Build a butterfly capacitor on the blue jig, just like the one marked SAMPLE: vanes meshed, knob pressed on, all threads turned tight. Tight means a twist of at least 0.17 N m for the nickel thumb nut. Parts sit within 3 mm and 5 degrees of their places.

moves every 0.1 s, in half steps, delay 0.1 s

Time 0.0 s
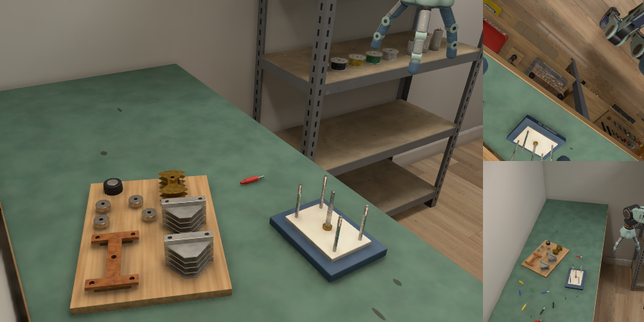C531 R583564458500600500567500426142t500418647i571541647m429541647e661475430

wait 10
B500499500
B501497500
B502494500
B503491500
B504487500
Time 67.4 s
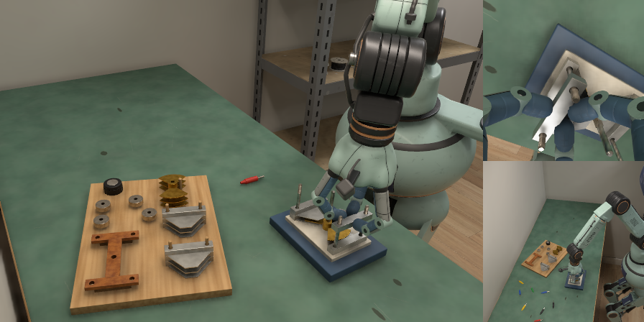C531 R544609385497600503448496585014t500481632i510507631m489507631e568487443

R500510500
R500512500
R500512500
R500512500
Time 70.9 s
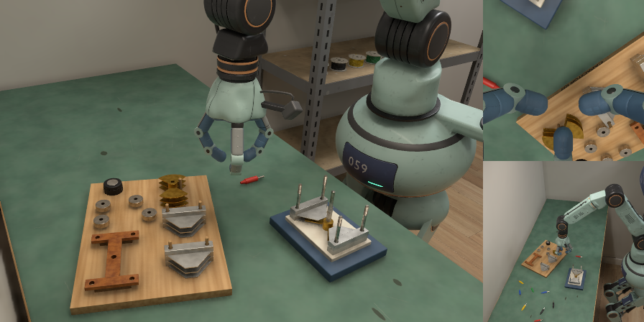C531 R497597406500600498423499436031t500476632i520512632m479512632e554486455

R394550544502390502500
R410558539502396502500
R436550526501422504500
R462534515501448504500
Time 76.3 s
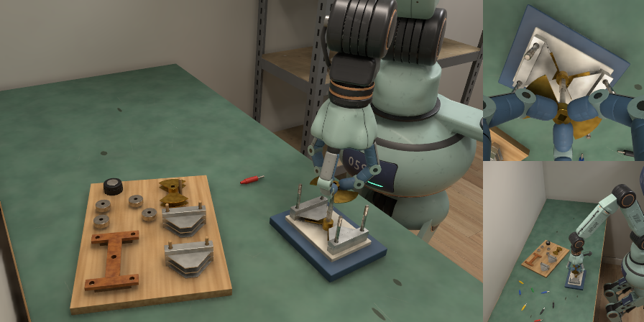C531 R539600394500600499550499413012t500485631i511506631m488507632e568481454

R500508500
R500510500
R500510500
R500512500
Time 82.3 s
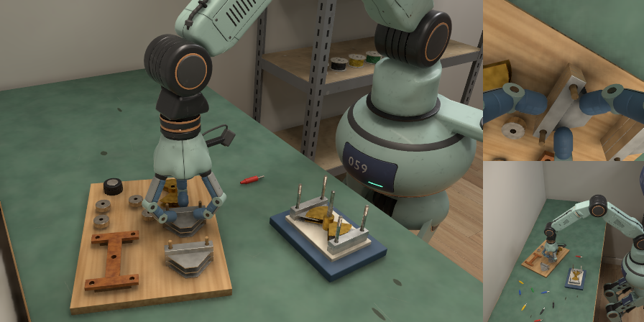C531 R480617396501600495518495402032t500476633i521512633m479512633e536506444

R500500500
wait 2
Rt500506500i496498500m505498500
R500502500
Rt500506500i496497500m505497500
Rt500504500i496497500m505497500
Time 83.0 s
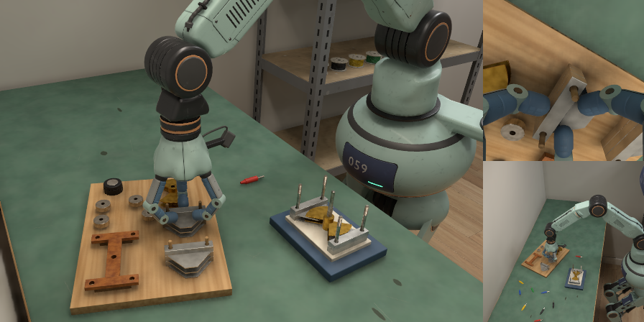C531 R480617396501600495518495402026t500480633i518511633m482511633e536506444

Rt500498500i496497500m504497500
Ri496498500m505497500
Ri500500499m505497500
Ri501501500m505497500
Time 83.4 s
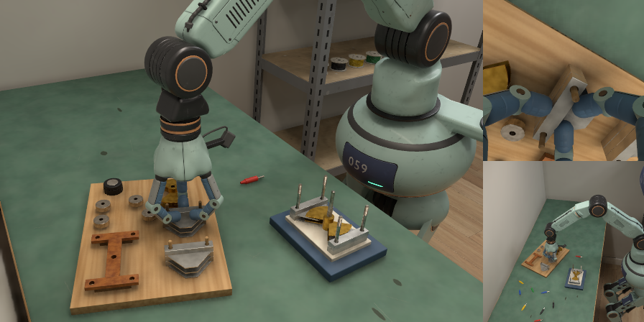C531 R480617396501600495518495402019t500479633i514508633m487508633e536506444

Rm505497500
Rt500503499i497498499m502498498
Rt500505498i494496497m504497496
Rt500505497i493496496
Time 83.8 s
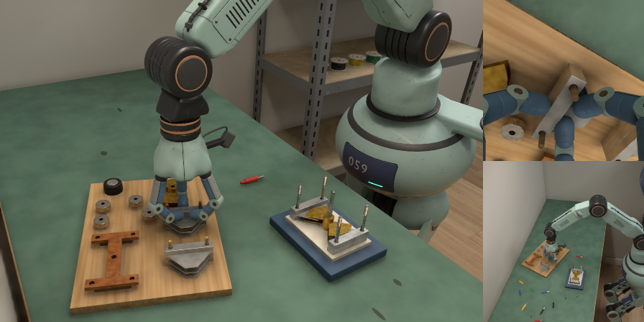C531 R480617396501600495518495402017t500479633i515509633m491506633e536506444

R500490500t500505497m504496496
R500468500t500505498i496497498
R506444501
R519424503500496500500
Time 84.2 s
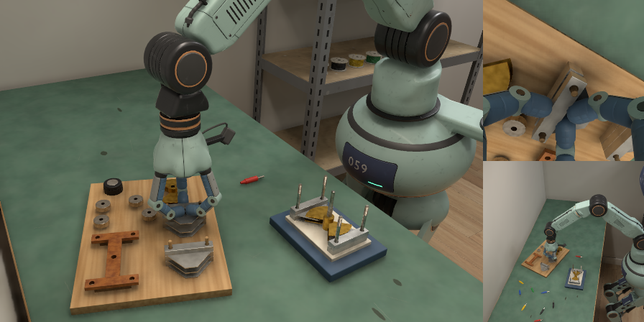C531 R480614396501600495518495402011t500480632i509507630m492507631e537504444

R548420507500492500500
R584434513500486500500
R613458515502478500500
R629482516502472500500
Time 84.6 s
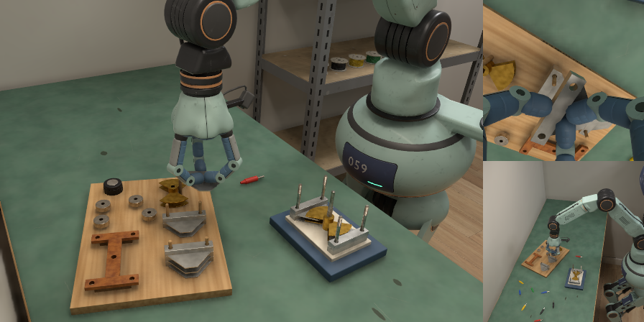C531 R490599398500600495524495403011t500480633i508507630m493506631e548493450

R636498517502470498500
R636502519502472498500
R619504516502478498500
R592510513500484498500
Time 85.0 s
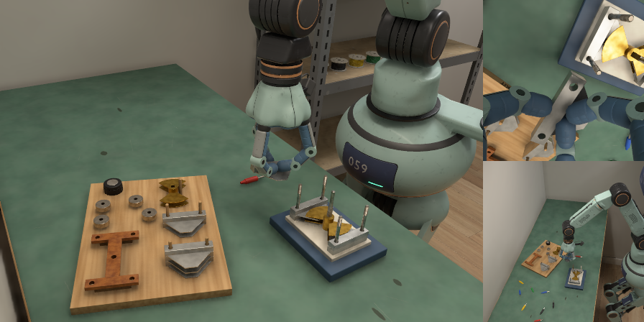C531 R519596401501600496544496410011t500480633i508507630m493506631e563481457

R558518507500490498500
R525524503
R506520501502498498500
R500510500
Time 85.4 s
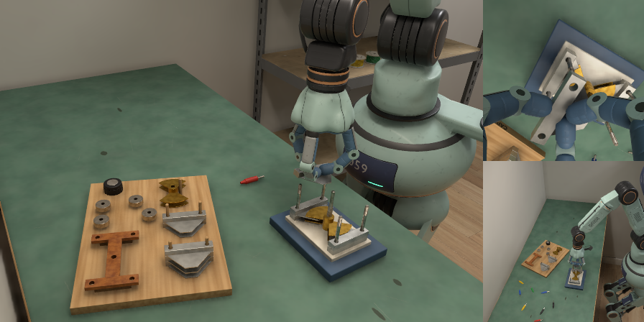C531 R533600403502600496551496414011t500480633i508507630m493506631e568479459

hold
hold
hold
R500500498502498489500
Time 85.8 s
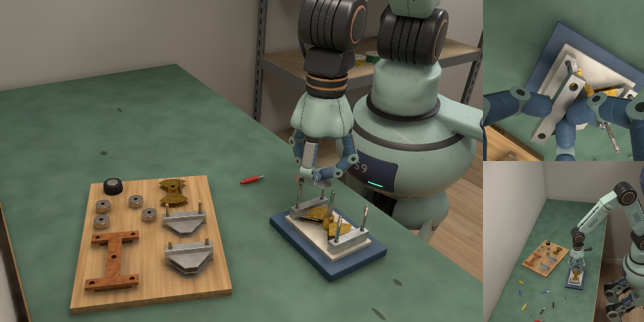C531 R533601403502600497552496415011t500480633i508507630m493506631e567480459

R502500498505496481500
R500500498503498485500
hold
hold
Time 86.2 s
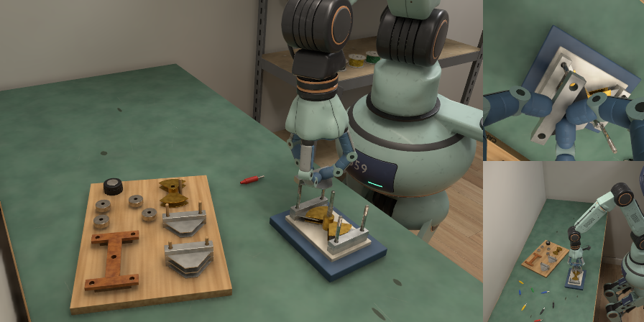C531 R534601402512599499553493415011t500480633i508507630m493506631e565481456

Rt500505497m502496498
R500502500502498500500
R500504500
R500508500
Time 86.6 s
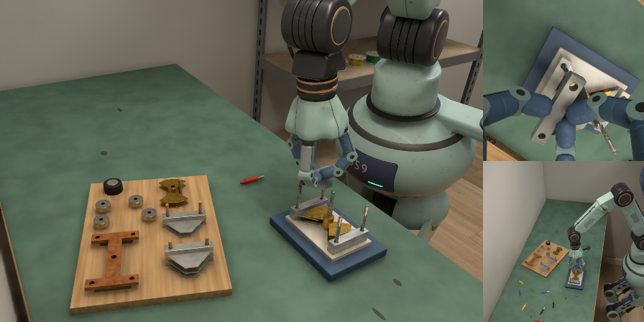C531 R534601403512599500553493416011t500480632i508507630m493506631e564481456

R500510500
R500512500
R500512500
R500512500
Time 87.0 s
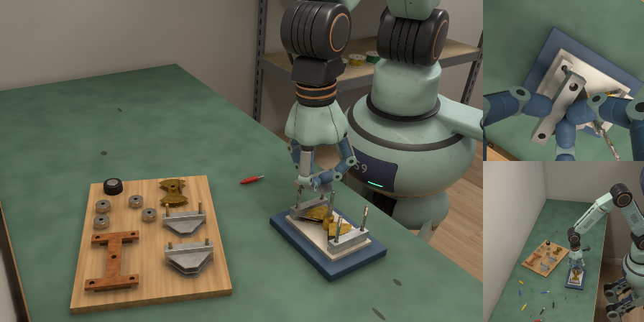C531 R534604403512599500553493416011t500480632i508507630m493506631e564482455

R500510500
R500510500
R500510500
R500512500
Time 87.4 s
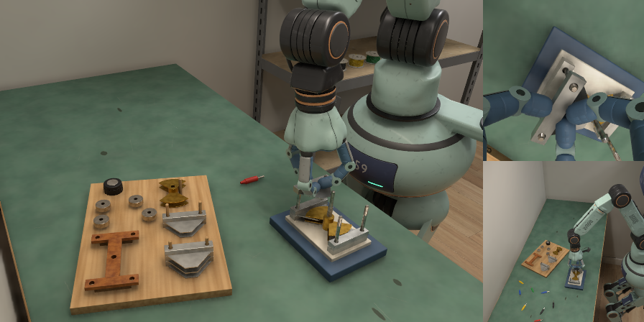C531 R534606403512599500553493416011t500480632i508507630m493506631e563483454

R500512500
R500512500
R500510502
R500510500
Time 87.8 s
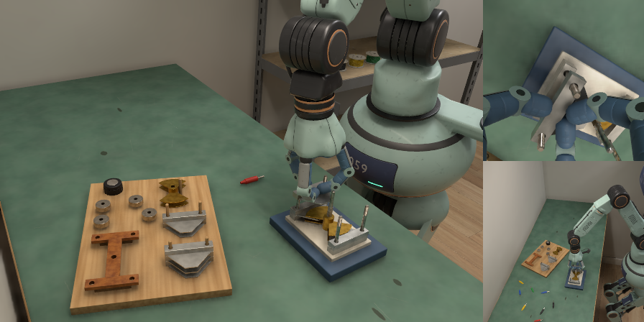C531 R534609403512599500553493416011t500480632i508507630m493506631e562484452

R500510500
R500512500i499496498
R500512500
R500512500
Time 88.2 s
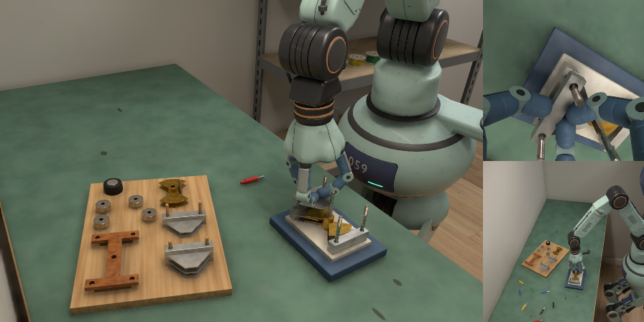C531 R534611403512599500553493416011t500480632i508507630m493506631e561485451

R500510500
R500510500m501496499
R500510500
R500510500
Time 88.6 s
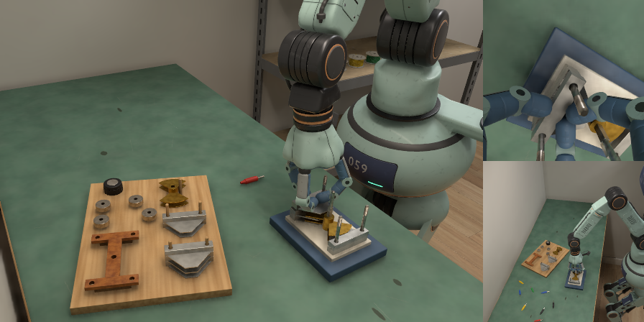C531 R534614403512599500553493416011t500480632i508507630m493506632e560486450

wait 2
R500500500m501497499
Rt500502499i500499499m500499499
R500498500t500499500i501500500m499500500
R500494500t500497500i503501500m497501500
R500482500t500495500i504502500m496502500
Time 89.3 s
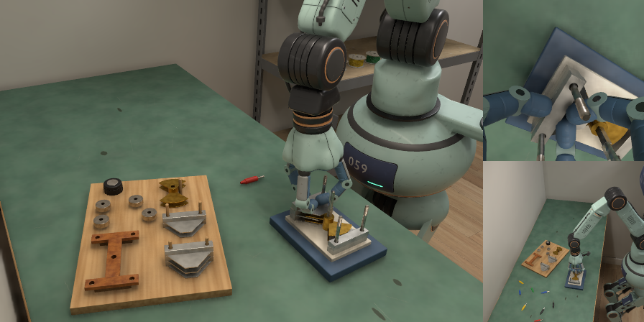C531 R534614403512599500553493416011t500480632i509507630m493507632e560486450

R500464500t500492500i510505501m487506500
R500442500t500496500i510505502
R498428500t500501500m491504501
R491438494500502500500t500503500m496501501
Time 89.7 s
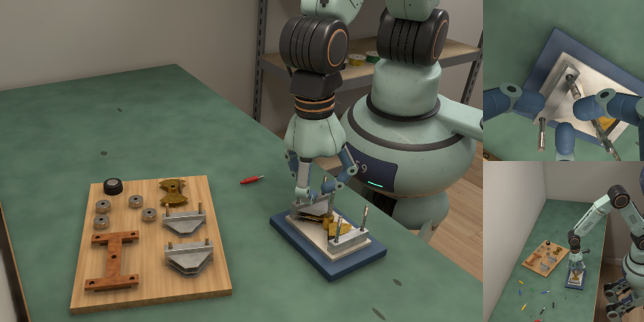C531 R534606403512599500553493416029t500473633i516511631m483511632e563483454

R477460486500504500500
R449480469500508502500i501500501
R426496455499514504500
R406502444499520504500
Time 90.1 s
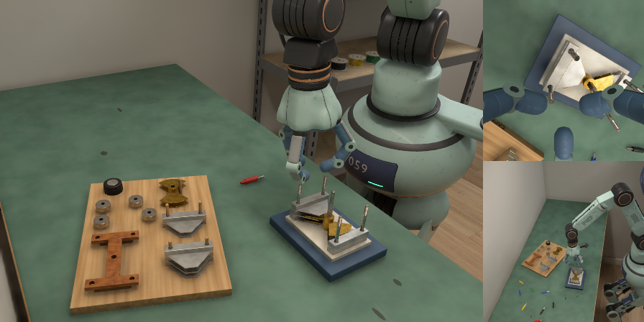C531 R528596399511599499550494414032t500476633i520512632m479512632e563482456

R395504438499524506500
R392518437498526509500
R392536437498528509500
R399550442498524509500
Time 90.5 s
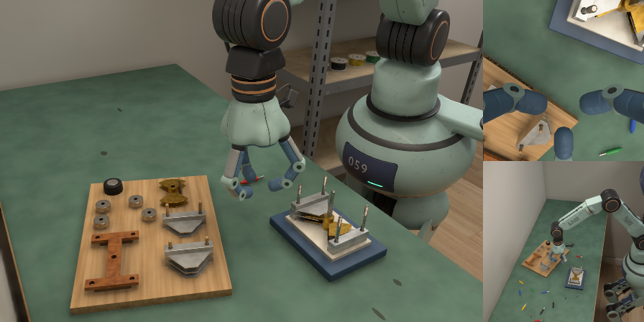C531 R505598387507600497535495407032t500476633i521512633m479512632e552493445

R410556446498518509500
R433548460499512506500
R459532475499508504500
R482516489
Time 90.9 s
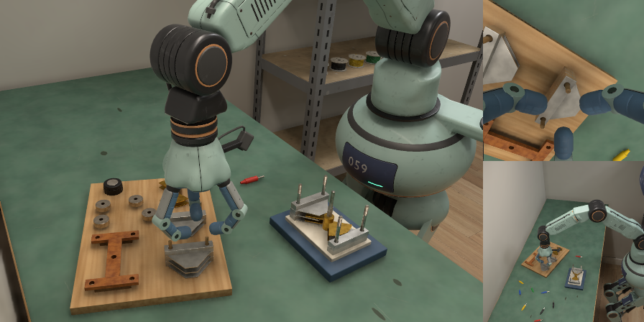C531 R486609376502600497522496402032t500476633i521512633m479512632e540510435

hold
hold
hold
R502514500500502500500
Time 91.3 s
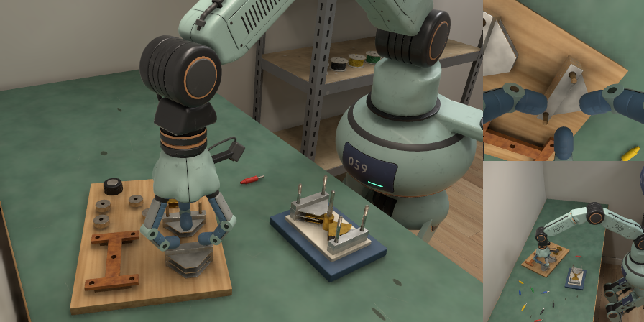C531 R484611375501600496520496402032t500476633i521512633m479512632e538512434

R502528500500504500500
R500530500
R500522500
R500514500
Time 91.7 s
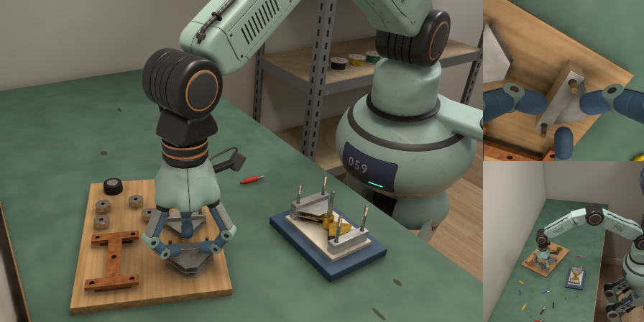C531 R484615374501600496518496402032t500476633i521512633m479512632e538514433

R500508500
hold
hold
hold
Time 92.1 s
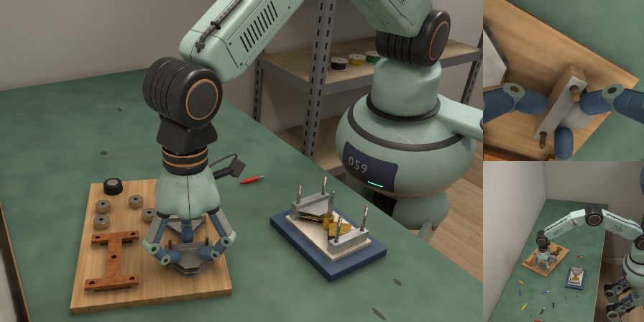C531 R484617374501600496518496402032t500476633i521512633m479512632e537515433

Rt500505500i496497500m504497500
R500502500
Rt500505500i495497500m504497500
Rt500504500i495498500m504498500
Ri495498500m504498500
